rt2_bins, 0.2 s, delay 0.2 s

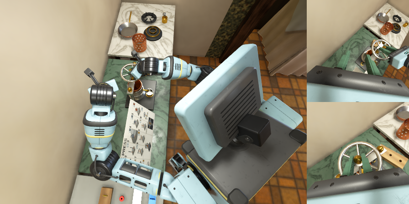R 693 102 1093, 64 28 -71, 40 -92 0, 22. L 622 275 1210, 66 -14 -74, -22 -98 -1, 46. Base. Camera 217 279 1801, 30 -22 -93, -59 -81 0

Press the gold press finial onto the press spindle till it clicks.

0 128 128 128 128 128 128 166 128 128 128 128 128 128 148 128 128 128
